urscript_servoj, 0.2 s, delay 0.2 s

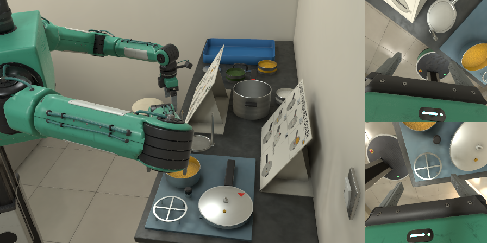R joints 89 41 -117 121 74 -67 20, 445 -167 1061, 0 0 -100, 89 -45 0, 110. L joints 53 43 -63 103 64 -95 52, 564 230 1076, 0 0 -100, 0 -100 0, 110. Torso joints 876. Base. Camera 270 -1102 1877, 21 81 -55, 96 -28 -5
servoj([1.5470, 0.7234, -2.0378, 2.1135, 1.2893, -1.1705, 0.3438]) # right
rq_move(0) # right
servoj([0.9271, 0.7542, -1.1030, 1.7966, 1.1248, -1.6600, 0.9122]) # left
rq_move(0) # left
set_torso([0.876])
set_base([0.000, 0.000, 0.0000])

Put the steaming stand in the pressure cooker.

servoj([1.5509, 0.7243, -2.0375, 2.1176, 1.2916, -1.1718, 0.3454]) # right
servoj([0.9803, 0.7606, -1.0678, 1.8344, 1.1819, -1.7371, 0.9333]) # left
set_torso([0.833])
set_base([0.000, 0.000, -0.0005])
